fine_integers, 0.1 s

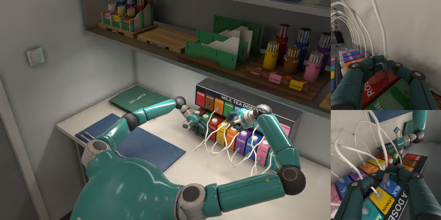R 580 -163 246, 40 63 -67, 25 62 74, 8, tips 0 -12 145, 12 12 146, -12 14 147. L 639 -16 55, -6 -77 -63, 15 62 -77, 6, tips 0 11 143, 12 -11 145, -12 -13 146. Base. Camera -535 -520 1060, 70 46 -55, 55 -84 0
57954,-16315,24580,5749,25788,11160,801,0,-1247,14472,1151,1161,14580,-1151,1367,14727,63900,-1623,5478,2555,28145,-13368,569,0,1088,14265,1152,-1069,14470,-1152,-1315,14573,0,0,0

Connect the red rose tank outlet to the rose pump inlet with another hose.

58015,-16317,24548,5753,25793,11169,0,0,-65,13991,1152,333,14213,-1151,216,14229,65449,-1677,5473,2380,28003,-13311,0,0,-2457,11685,1152,1881,12772,-1152,1976,12672,8,-1,-2
